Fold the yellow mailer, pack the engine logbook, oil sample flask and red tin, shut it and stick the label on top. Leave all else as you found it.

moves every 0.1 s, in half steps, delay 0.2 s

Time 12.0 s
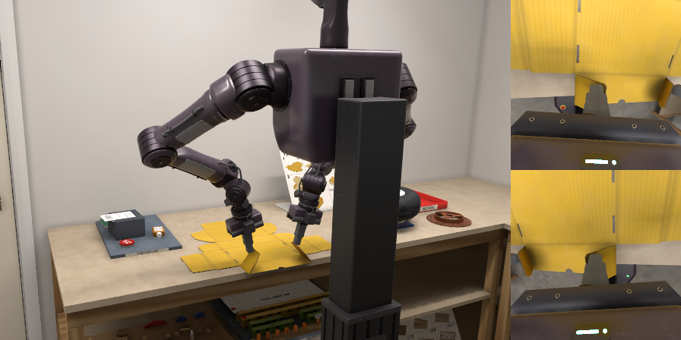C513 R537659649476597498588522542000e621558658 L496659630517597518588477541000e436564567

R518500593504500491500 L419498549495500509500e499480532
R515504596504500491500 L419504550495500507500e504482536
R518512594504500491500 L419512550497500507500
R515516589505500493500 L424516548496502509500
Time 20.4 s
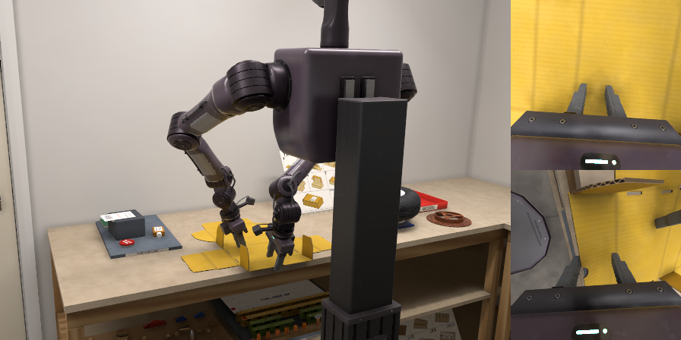C513 R516669629484591538463459583050e567562653 L491672664528593521543507410030e451557596

R490468522473500487500
R487472529471500487500
R485476535472502489500
R483482539476502491500
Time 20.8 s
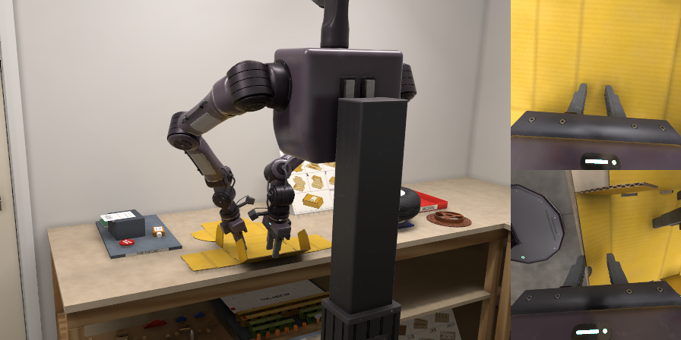C513 R515662632492597521459478589035e571556658 L490672665528593522543508410029e451557596

R483492539481502493465
R489510528491502496500
R494524515498500499500
R500520506
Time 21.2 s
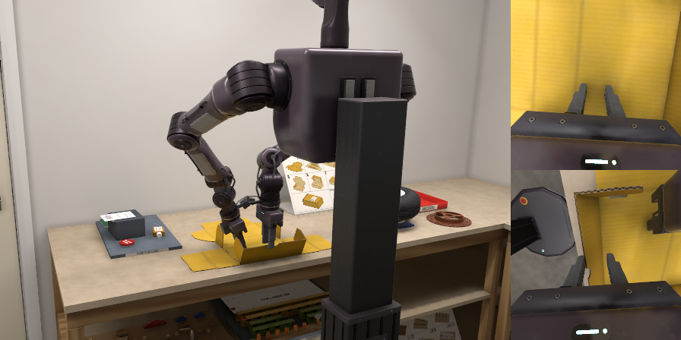C513 R512659639499600503459497591035e572552661 L490672665528593522543509410029e451557596

hold
R500504504
hold
L505510493499500502500
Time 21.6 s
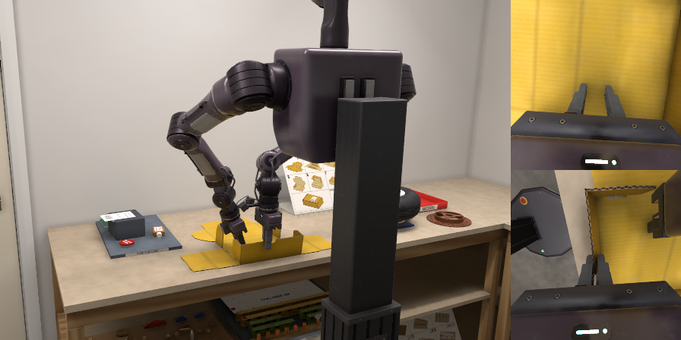C513 R511662640498600504459496591003e572553660 L490672665528593522543508410029e451557596

hold
hold
R503504499 L494472498495500502540
R501504503 L481436506492500505540
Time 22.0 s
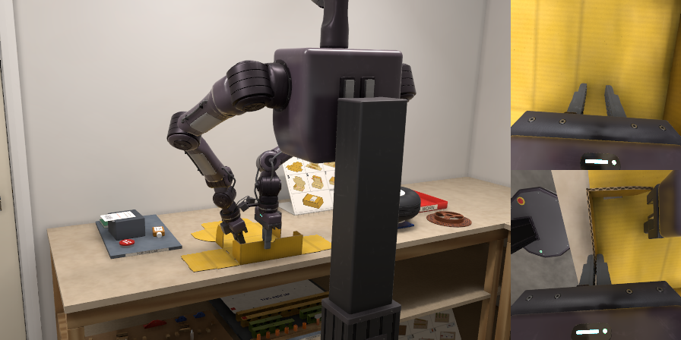C513 R511662640498600504459495591003e571553660 L490672665528594522543509410029e451557596

L465418519493500508540
R501504503 L455426522493500508540e493446523
L442446529491502507540e511458528
L431470534491502507540e527478531
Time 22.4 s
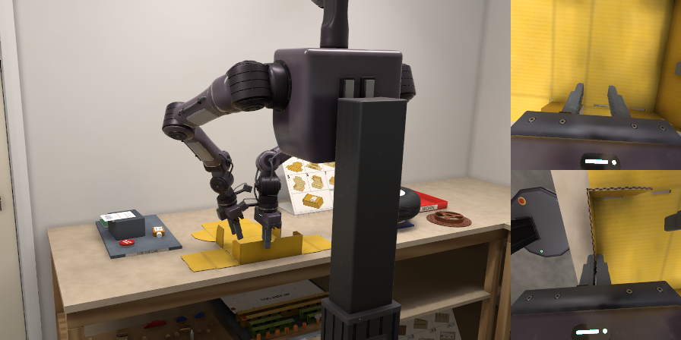C513 R511662641499600503459496591003e571553660 L485659667524596517542506410047e448550597

L441508527491500507528
L458544516491500507500
L481564499493500506500
L501564487496500505500
